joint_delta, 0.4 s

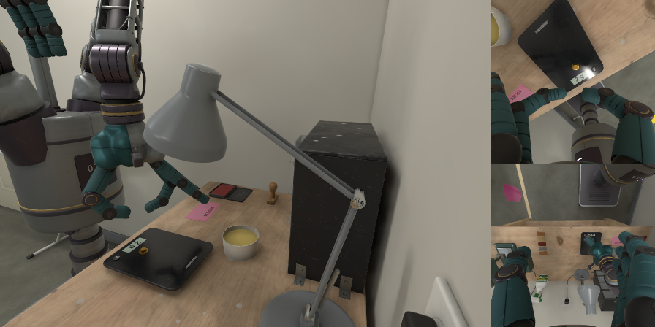R joints 6 -13 3 120 -21 72 -87, 406 -350 501, 0 0 -100, 0 100 0, 202, tips 0 -119 232, 37 116 235, 0 116 235, -37 116 235. L joints -33 57 1 102 -30 38 115, 544 -188 110, -2 1 -100, -58 -81 0, 32, tips 0 33 207, 37 -161 209, 0 -27 211, -37 -161 209. Torso joints 237. Camera 1003 -597 424, -36 88 -31, 93 38 0

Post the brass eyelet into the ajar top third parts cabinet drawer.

R500500500499501501499500t500500500i500500500m500500500r500500500 L502543503458488490511497t500496501i500496497m500499500r500496497
